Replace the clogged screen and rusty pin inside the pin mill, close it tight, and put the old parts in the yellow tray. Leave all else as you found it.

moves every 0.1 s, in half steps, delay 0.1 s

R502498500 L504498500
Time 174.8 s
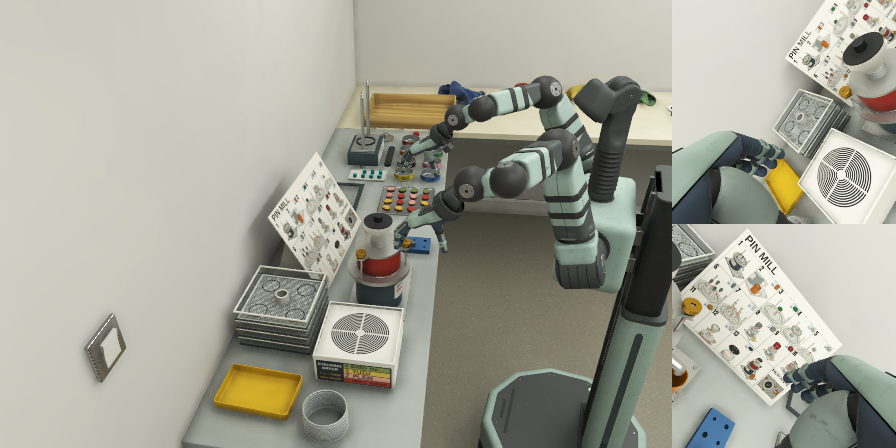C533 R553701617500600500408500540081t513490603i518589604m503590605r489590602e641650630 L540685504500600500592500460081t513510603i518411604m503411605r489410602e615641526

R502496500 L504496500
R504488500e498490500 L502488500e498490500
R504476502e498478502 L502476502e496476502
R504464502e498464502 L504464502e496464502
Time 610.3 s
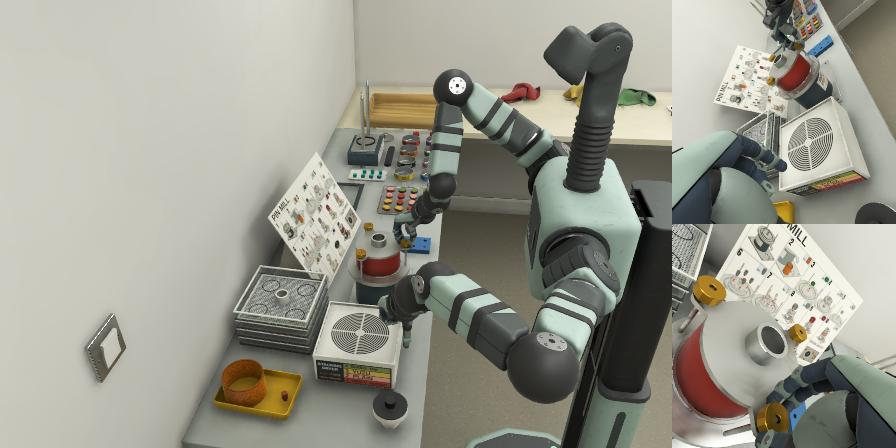C533 R539728567500600500444500583019t510523604i521553605m505555605r492536547e565621568 L523707462500600501532501405041t513498604i512424606m505463563r492466556e564647381

R498496504500520502500
R498496504500520500500e496504498
R500496504500518500500t508528488
R502496504500518500500t503526489
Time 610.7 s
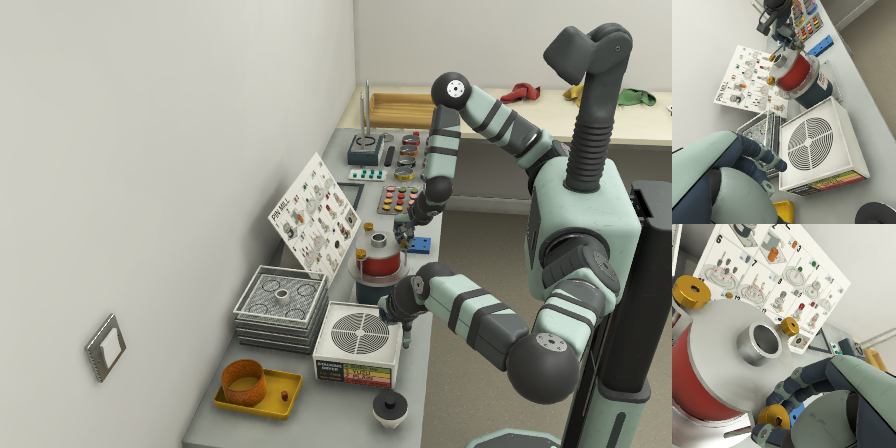C533 R538728567500600500456500590016t516524604i520552604m505555605r492536547e564622566 L523708461500600501532501405041t513498604i512424606m505463563r492466556e564647381

R502496504500520502500
R502496504500520502500
R502496504500520500500
R503496506500520500500
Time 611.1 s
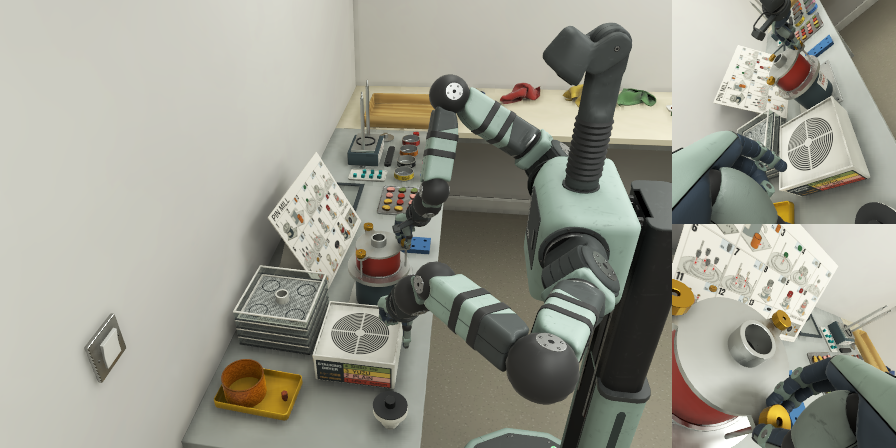C533 R538728567500600500468500595016t515524604i520551604m505555605r492536547e563623564 L523708461500600501532501405041t513498604i512424606m505463563r492466556e564647381

R503496506500522500500t503525490i498490497m499486494
R503496506500534500500
R503496506498548500500e492506485
R505496506498556500500e494502477
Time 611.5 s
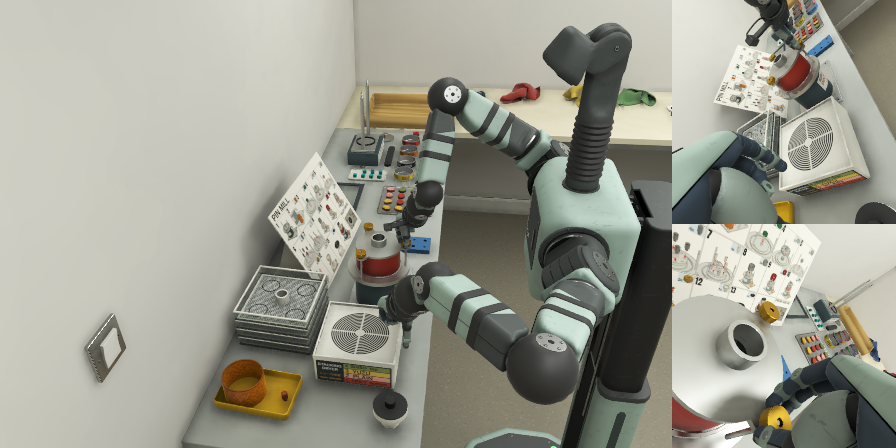C533 R538728567500600500491500600016t513524604i520551604m504555605r492536547e562624562 L523708462500600501532501405041t513498604i512424606m505463563r492466556e564647381

R504500502500500500500e498502500
hold
R504498502
hold
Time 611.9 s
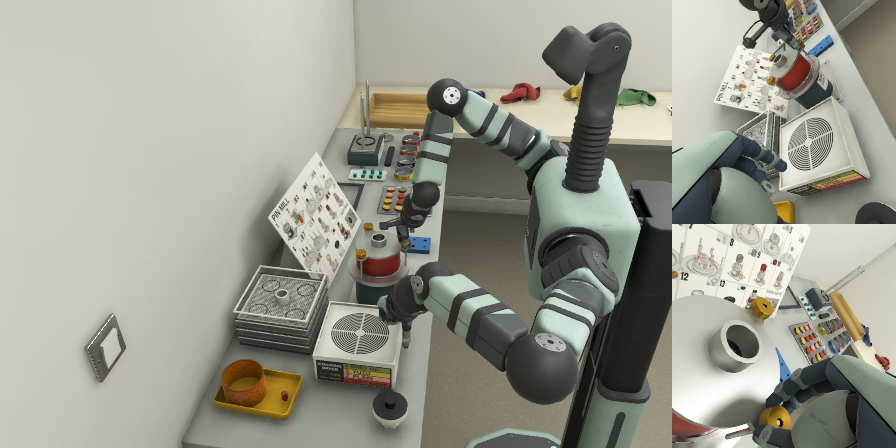C533 R538728567500600500491500600016t515524604i520551605m504555605r492536547e562624562 L524707462500600501532501405041t513498604i512424606m505463563r492466556e564647381

hold
Rt502525489i498491496
Li500499500m500500501
Lt500503500i501495500m500499511r500501505
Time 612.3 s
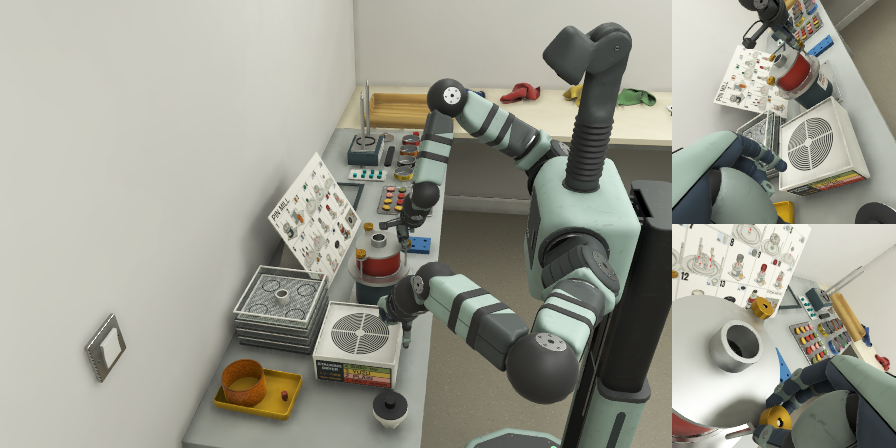C533 R538728567500600500491500600016t514525604i519551604m504555605r492536547e561624562 L523708462500600501532501405041t513498604i512424606m505463563r492466556e564647381

Lt500508500i503491500m499486531r499498524
Lt500511499i505489499m498466539r498473543
Lt500509499i504492499m499456529r498450539
Rt501525490i499491497 Lm500466513r499452521
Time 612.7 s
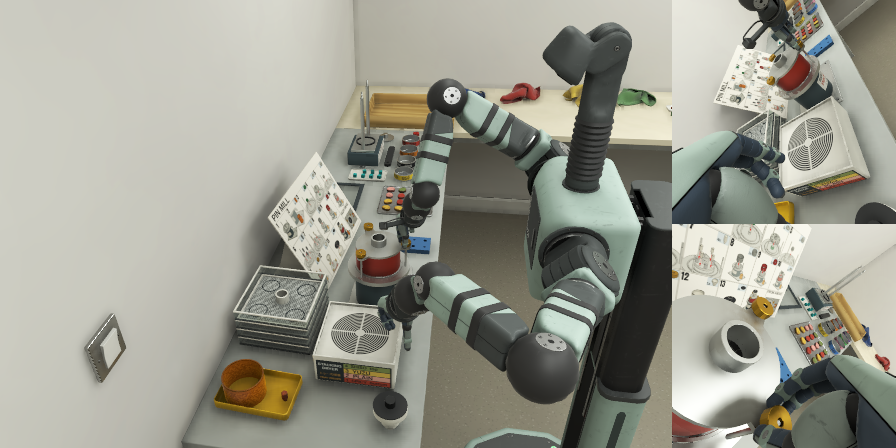C533 R538728567500600500491500600016t514525604i519551604m504555605r492536547e561624562 L523708462500600501532501405073t513508604i517412605m503434604r490443599e564647381

Lm500478501r500471504
Lt500501500m500488499r500485498
Rt501524490
Rt500512497i499496499m501493498 L502506502r500496499
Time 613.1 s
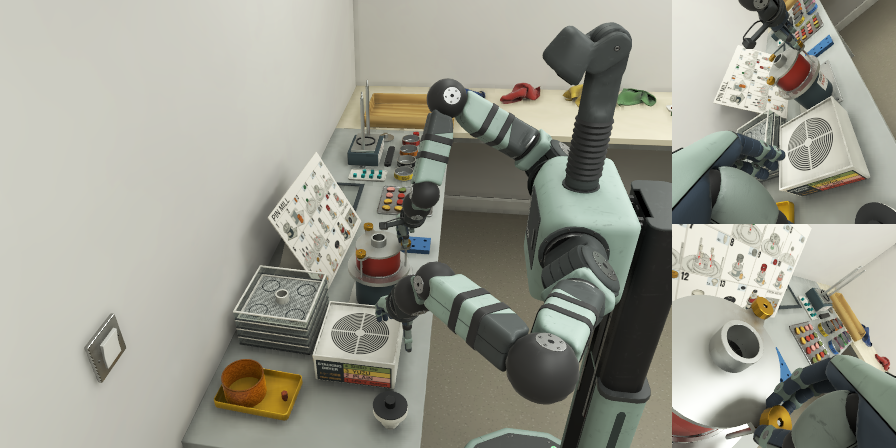C533 R538728567500600500491500600016t514525604i520551604m504555605r492536547e561624562 L523708462500600501532501405081t513511603i517413605m503411605r490411602e564647381

Rt501500500i500501500m500499500 L502520500500502500500
Rt500499500m500501500 L500540500500506500500
Ri500501500 L498560498500508500500
Ri500501500m500501500 L496582498500510500500
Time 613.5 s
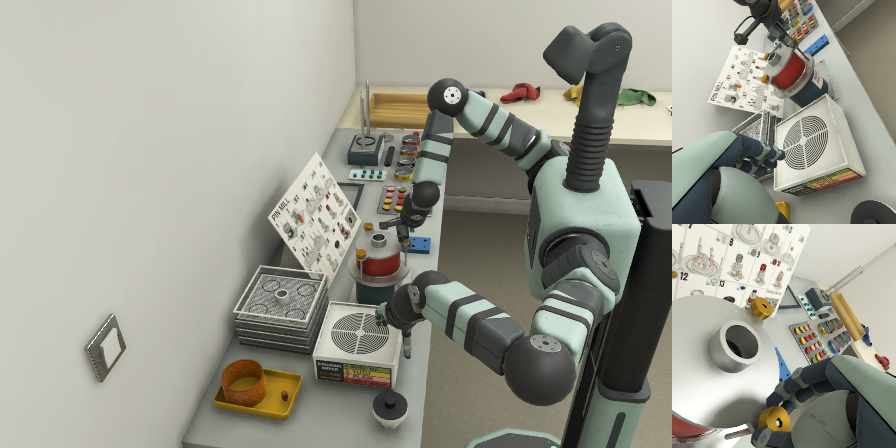C533 R538728567500600500491500600020t514522604i520553605m504557606r492536547e562624562 L523716461500600500528500404081t513511603i517413605m503411605r490410602e563649381

Rt500500499i500502500m500502500 L496598496500510500500
R502492502500490500500t500495499i500505500m499505499r500500501 L496608496500510502500
R504478502500474500500t499492500i500508500m500507499r500499504 L496610496500510502500
R504464502498450500500i500508501m501504500r500499504 L496600496500510500500
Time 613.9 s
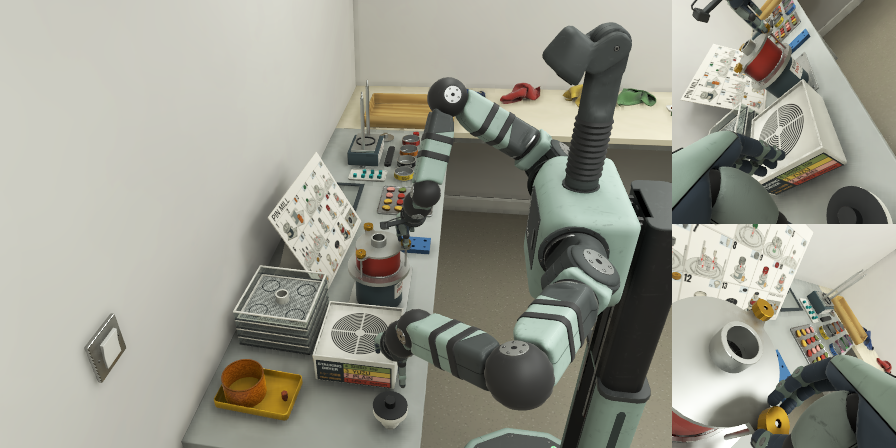C533 R538725567500600500479500598032t513517604i520559605m504563605r492535550e563622563 L521741460500600500520500402081t513511603i517413605m503411605r490410602e556655384

R504454502498422500500t499497501r500499505 L498586496500510500500
R507454513500412500500m501500500r500499504 L500564498500508502500
R515462531500418500500i500501500r500499503e585474608 L500540500e485524512
R520470544498426500500t500501500r500499502 L500524502500502500500
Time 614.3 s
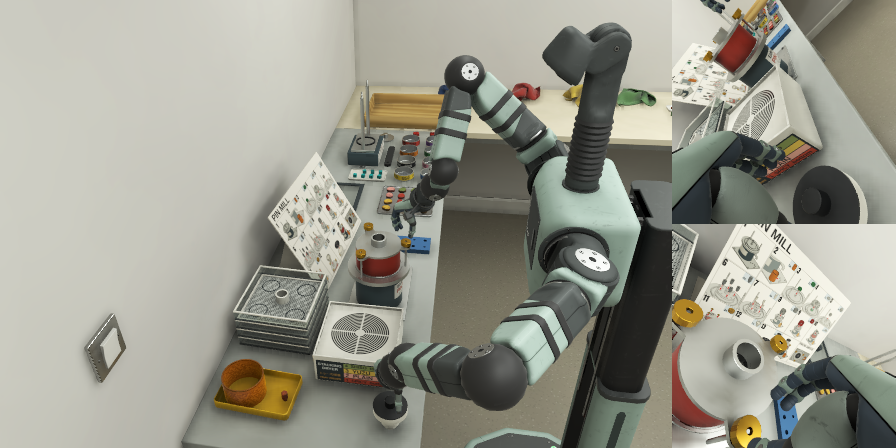C533 R539716571500600500428500570036t513515604i520563606m505563605r492534554e577613577 L521753459500600500516500401081t513511603i517413605m503411605r490410602e551660388

R523480552498432498500 L500514502500502500500
R523488554500436498500r500500501
R525494554500438500500
R523496548500444500500
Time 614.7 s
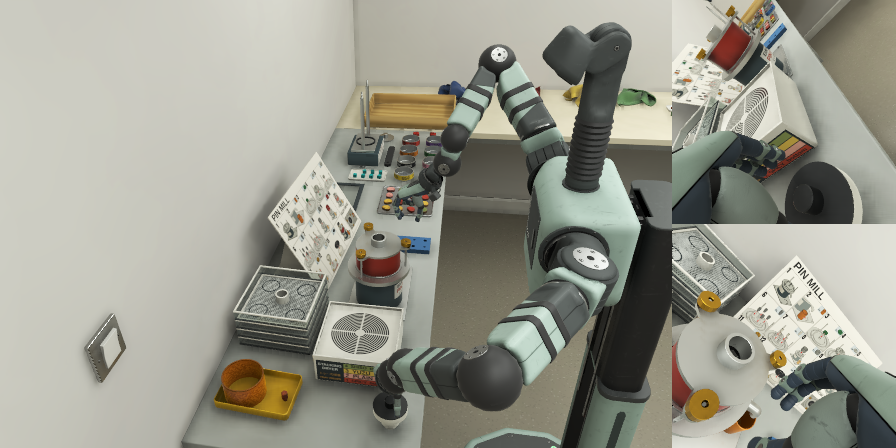C533 R543714581500600500407500537035t513515604i520563606m505563605r492534555e607623607 L521755459500600500515500401081t513511603i517413605m503411605r490410602e550661389

R517500534500456500500
R512502523500466500500e575596543
R508500519500470500500e556634539
R510500521500472500500e547654529
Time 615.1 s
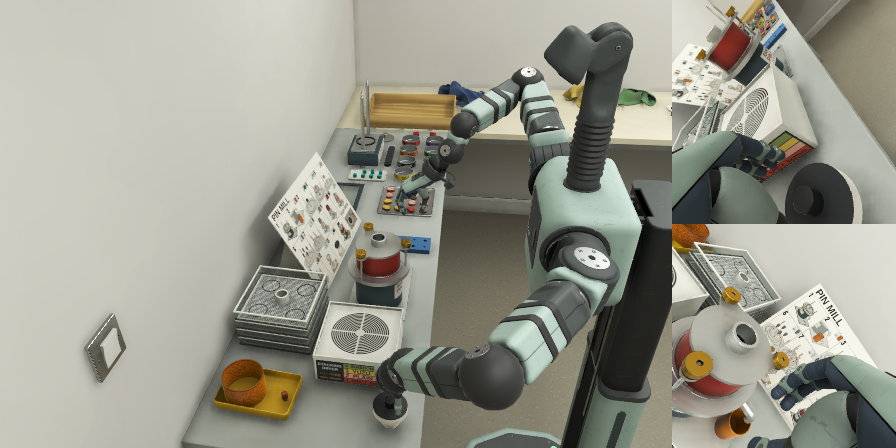C533 R545714588500600500401500510035t513515604i520563606m505563605r492534556e627647619 L521755459500600500515500401081t513511603i517413605m503411605r490410602e550661389

R513500527500472500500
R514500525500472500500
R517500528502466500500e521578494
R523500546500448500500e527550491
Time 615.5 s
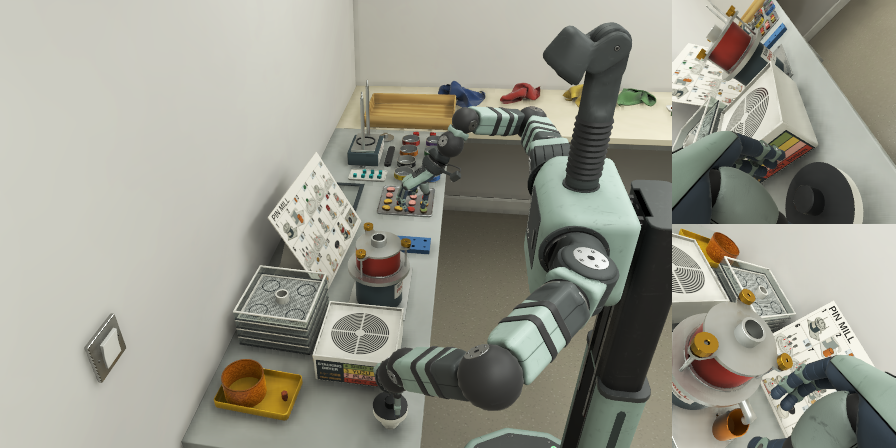C533 R548714594500600500401500489035t513515604i520563606m505563605r492534556e632672620 L521755459500600500515500401081t513511603i517413605m503411605r490410602e550661389

R531500567500428500500e522508496
R534498577500414502500e508462503
R532496577500404504500
R524496562500416504500
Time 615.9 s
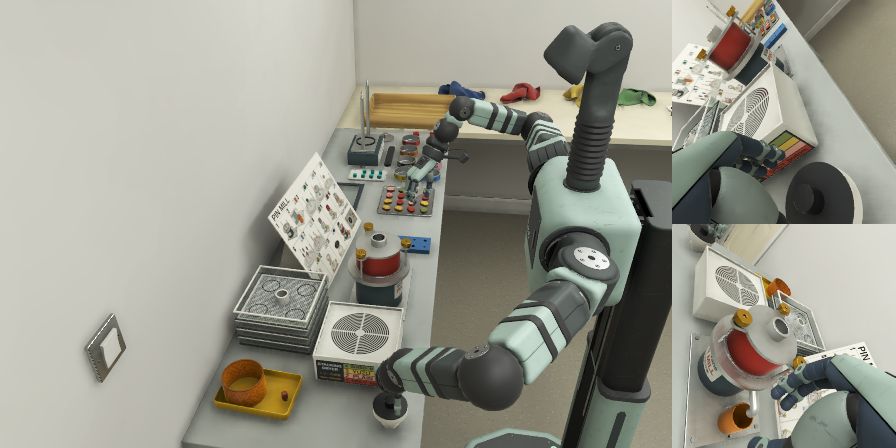C533 R554714609501600499424500436035t513515604i520563606m505563605r492534556e634667620 L521755459500600500515500401081t513511603i517413605m503411605r490410602e550661389

R516496545500442502500
R510498523502468500500
R507496507
hold
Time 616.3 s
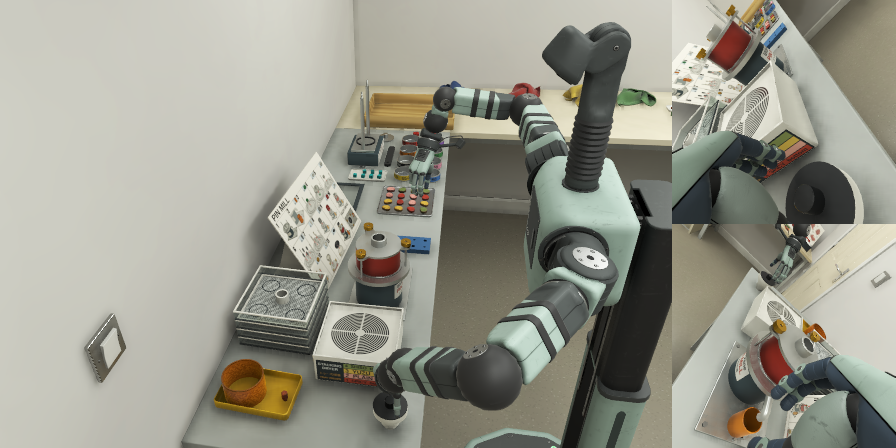C533 R556714615500600500445500417035t513515604i520563606m505563605r492534556e627658621 L520755459500600500515500401081t513511603i517413605m503411605r490410602e550661389

hold
hold
hold
hold
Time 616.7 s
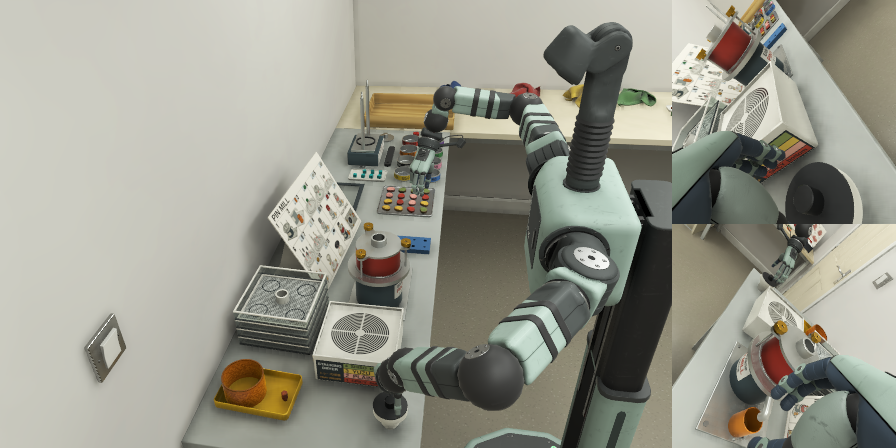C533 R556714615500600500445500417035t513515604i520563606m505563605r492534556e627658621 L521755459500600500515500401081t513511603i517413605m503411605r490410602e550661389

R502500496 L500500502
hold
hold
hold
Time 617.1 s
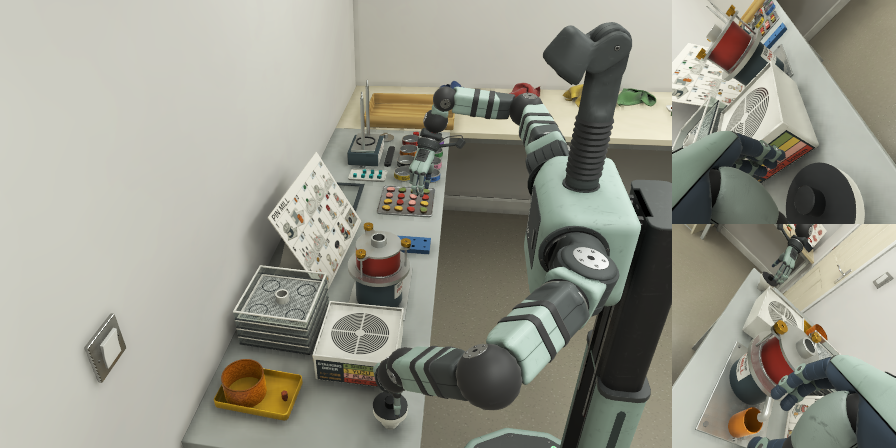C533 R556714615500600500445500417035t513515604i520563606m505563605r492534556e627658621 L520755460500600500515500401081t513511603i517413605m503411605r490410602e550661389

L502510500
L500520500
L500526500
L500526500
L500526500
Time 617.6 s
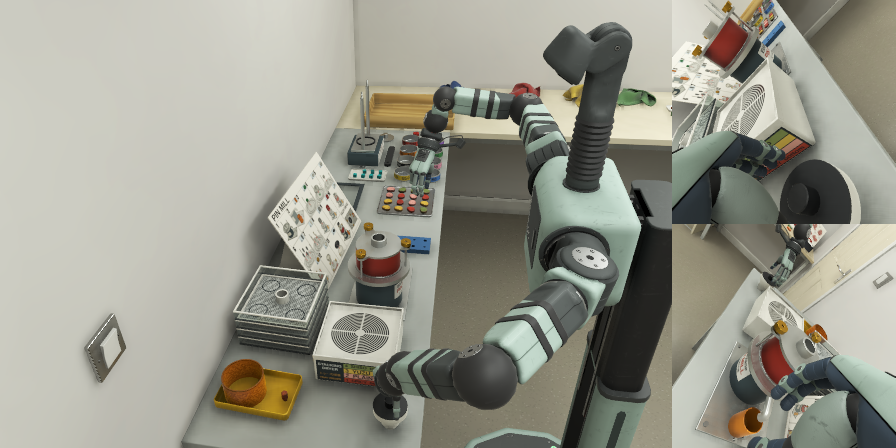C533 R556714615500600500445500417035t513515604i520563606m505563605r492534556e627658621 L520759460500600500515500401081t513511603i517413605m503411605r490410602e548663391

L502526500
L502524498
L502520498
L502512498
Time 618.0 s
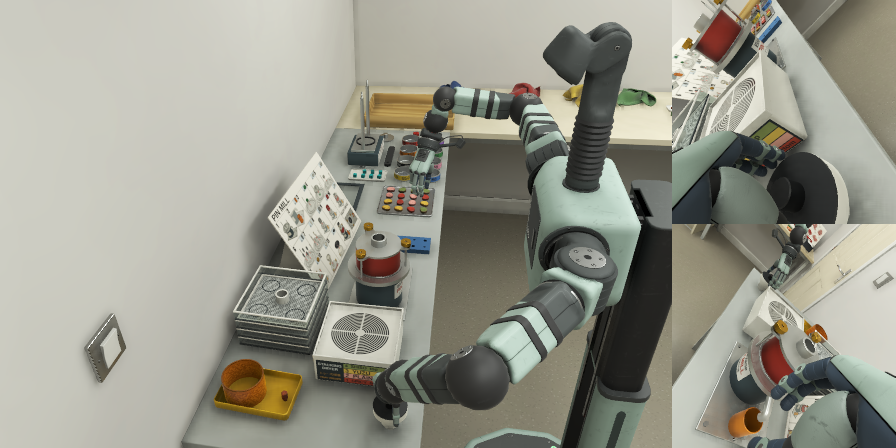C533 R556714615500600500445500417035t513515604i520563606m505563605r492534556e627658621 L520764460500600499515499401081t513511603i517413605m503411605r490410602e546666393

hold
hold
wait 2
Lt500494501i500502500m500502500r500502500
Lt500491501i500505501m500505500r500505500
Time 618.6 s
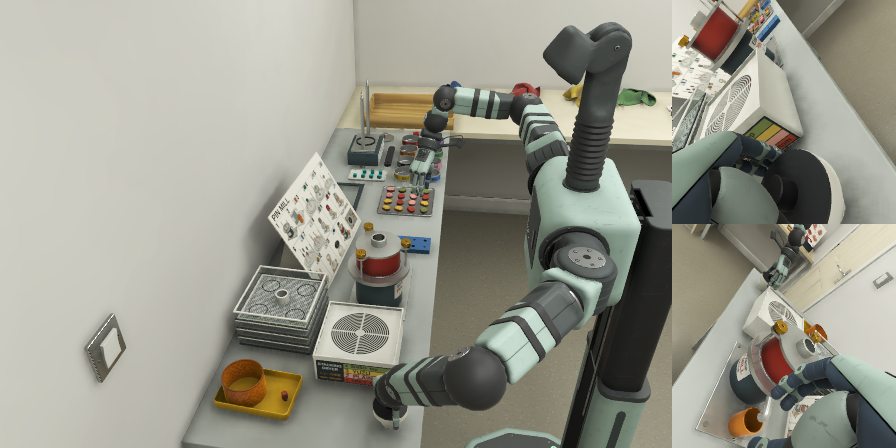C533 R556714615500600500445500417035t513515604i520563606m505563605r492534556e627658621 L520765460500600500515500401081t513510603i517412605m503411605r490410602e546666393

Lt500492501i500503500m500505500r500505500
Lt500498501i500498499m500505500r500505500
Li500497499m500505500r500505500
Lm500505500r500505500
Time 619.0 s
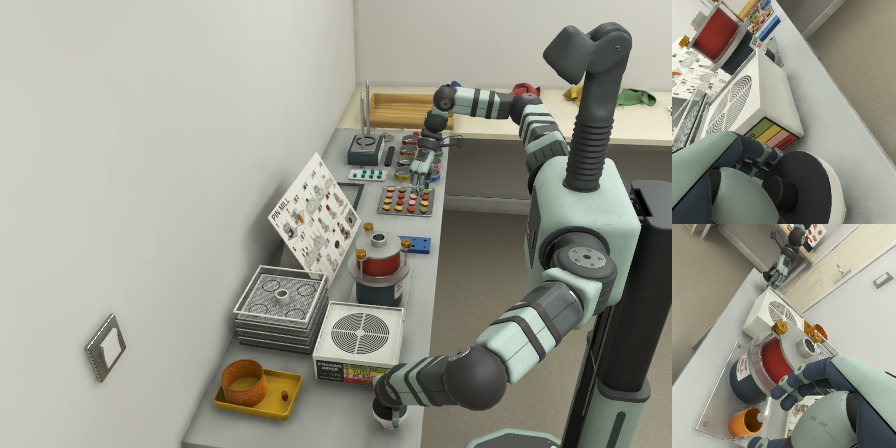C533 R556714615500600500445500417035t513515604i520563606m505563605r492534556e627658621 L520765460500600500515500401079t513507604i517415606m504417605r490416602e546666393

Lm500505500r500505500
Lm499500500r500502500
Lt500491502i500502501m500501500
Lt500484503i500506502m500503500
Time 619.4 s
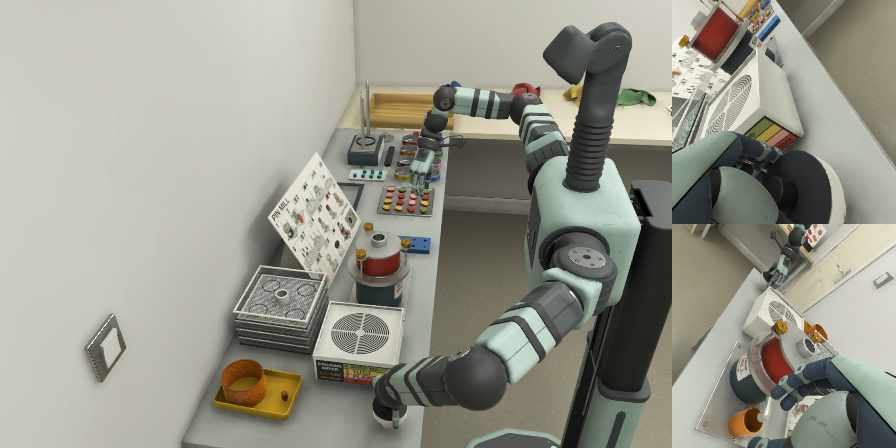C533 R556714615500600500445500417035t513515604i520563606m505563605r492534556e627658621 L520765460500600500515500401078t513508604i517414605m503419605r490421602e546666393

Lt500480502i500509502m501506500
L502498500t500482502i500509502m500507500
L502486500m500508500
L502470500t500484502
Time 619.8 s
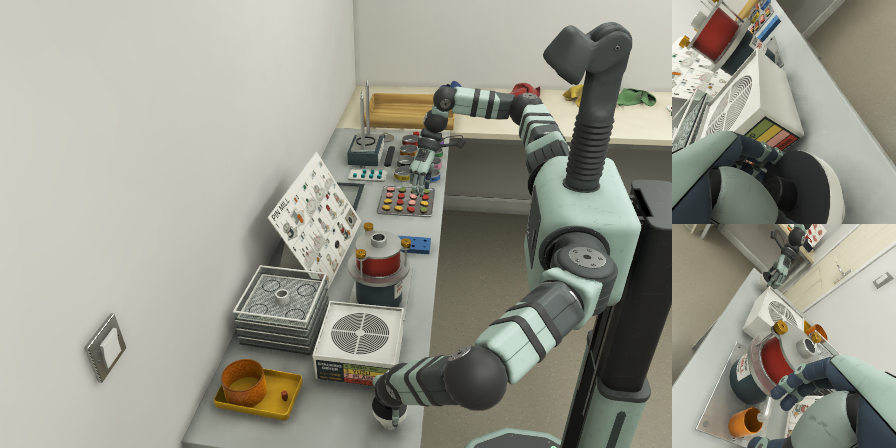C533 R556714615500600500445500417035t513515604i520563606m505563605r492534556e627658621 L520764460500600499515499401073t513504605i518417606m503419605r490421602e546666393

L500448504
L503434512
L503428528
L502430542e495472507
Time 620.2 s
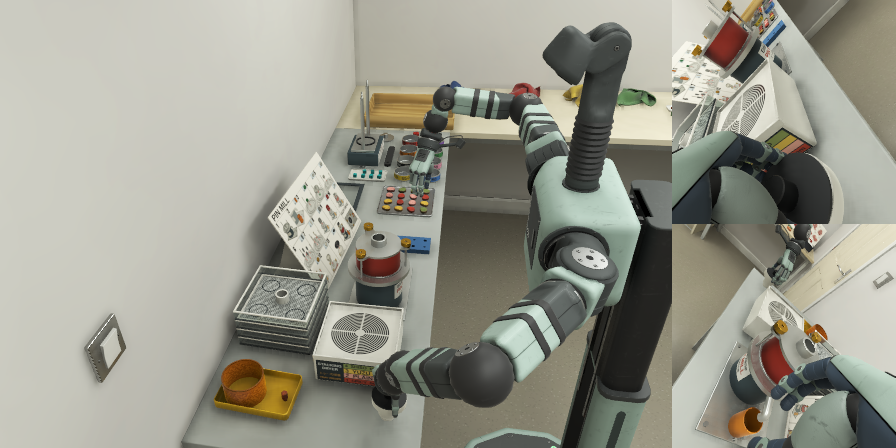C533 R556714615500600500445500417035t513515604i520563606m505563605r492534556e627658621 L520754462500600500515500401074t512505605i518417606m503419605r490421602e548659391

L502432556e484472520
L503436568e473472535
L504440578
L504444584
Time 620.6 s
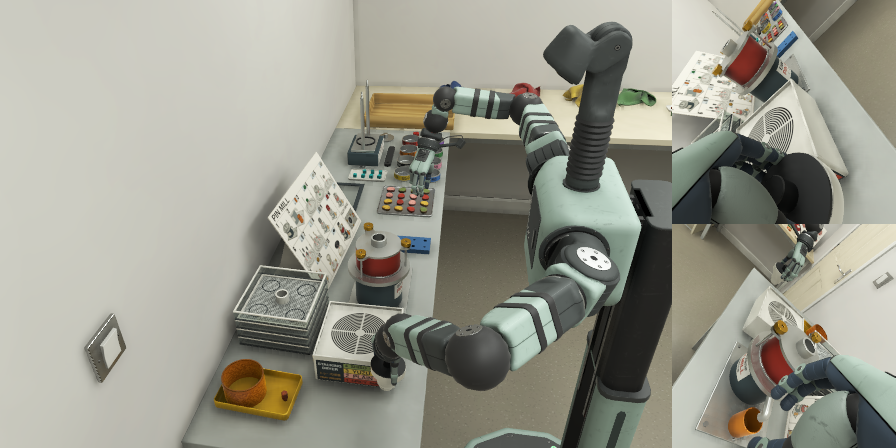C533 R556714615500600500445500417035t513515604i520563606m505563605r492534556e627658621 L520740475500600500515500401074t512505605i518417606m503419605r490421602e544653397

L504448586
L503452588500500500500t501483502i498506501m501506500
L503454588
L503454588e471474577
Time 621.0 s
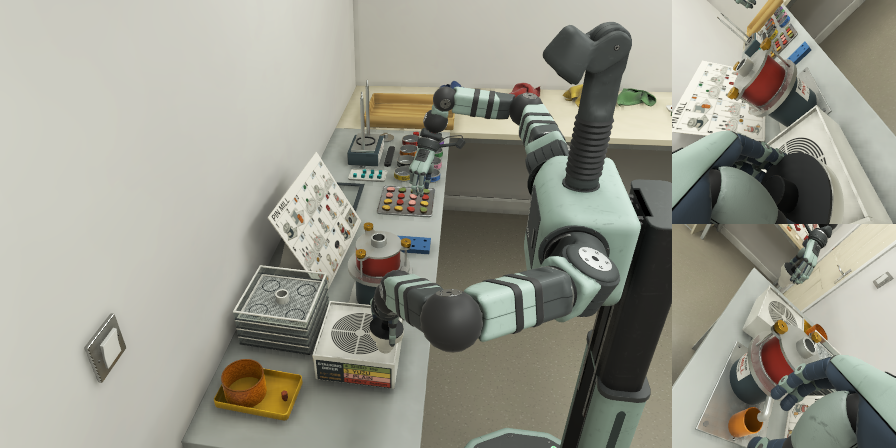C533 R556714615500600500445500417035t513515604i520563606m505563605r492534556e627658621 L520730494500600500515500401074t512505605i517417606m503419605r490421602e536646412

L503452588e476480581
L505454588
L503452588500500502500
L503452588
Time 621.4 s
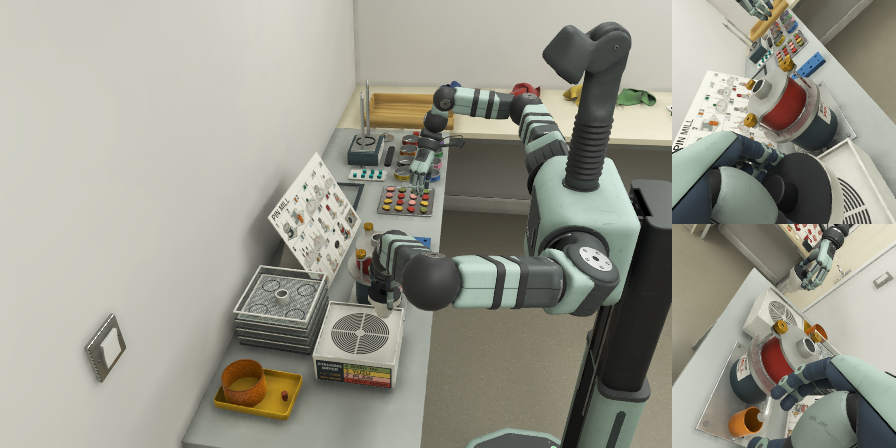C533 R556714615500600500445500417035t513515604i520563606m505563605r492534556e627658621 L520719515500600500515500401074t513504605i517417606m503419605r490421602e532641428

L503452588
L503454588
L503454588e504488586
L503456590
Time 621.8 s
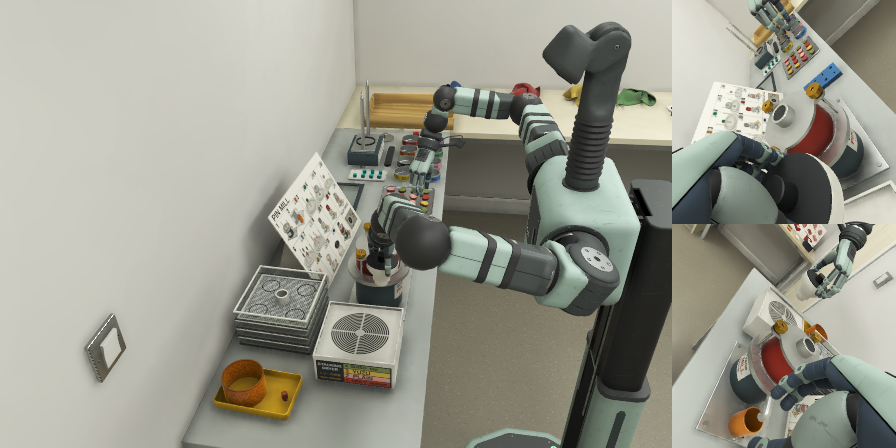C533 R556714615500600500445500417035t513515604i520563606m505563605r492534556e627658621 L520709535500600500515500401074t513504605i517417606m503419605r490421602e533636446

L503460592
L503466594
L503476596
L503484596
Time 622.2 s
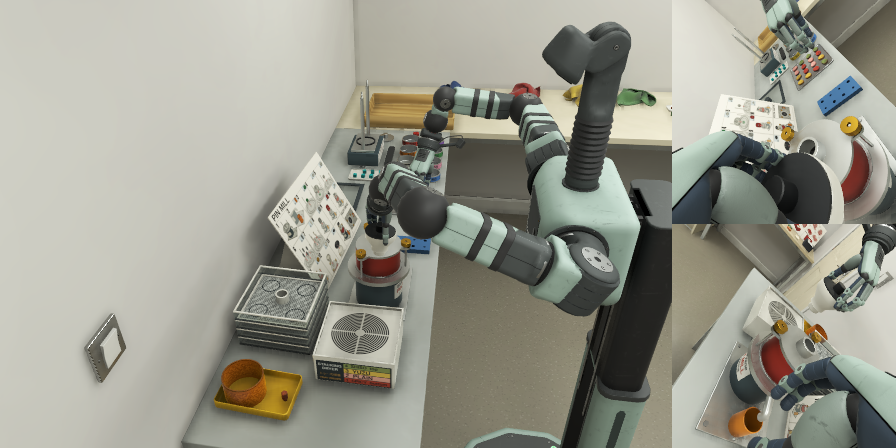C533 R556714615500600500445500417035t513515604i520563606m505563605r492534556e627658621 L520703553500600500514500401074t513504605i517417606m503419605r490421602e537634465

L503494592
L502504584
L503516550
L502524516
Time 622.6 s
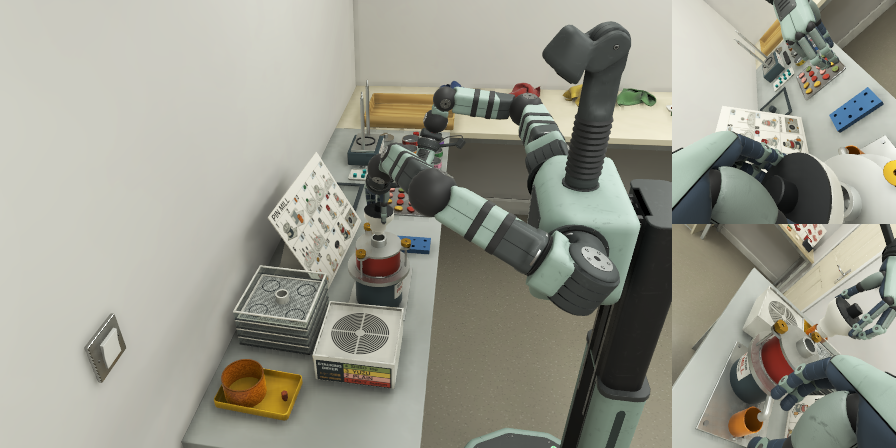C533 R556714615500600500445500417035t513515604i520563606m505563605r492534556e627658621 L521703572500600500514500401074t513504605i517417606m503419605r490421602e544639482

L500516496
R501498494 L499506492
hold
hold
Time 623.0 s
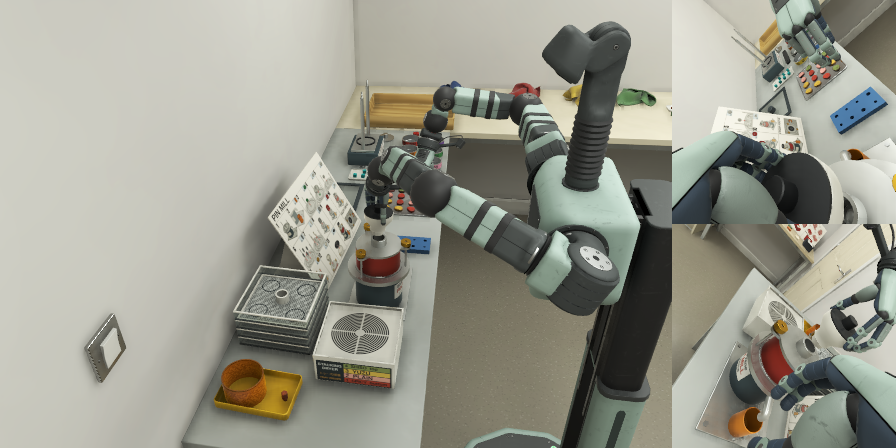C533 R556714615500600500445500417035t513515604i520563606m505563605r492534556e627658621 L520706572500600500515500401074t513504605i517417606m503419605r490421602e543640482

hold
Lt499483502m501507500
L504496496
L503496494
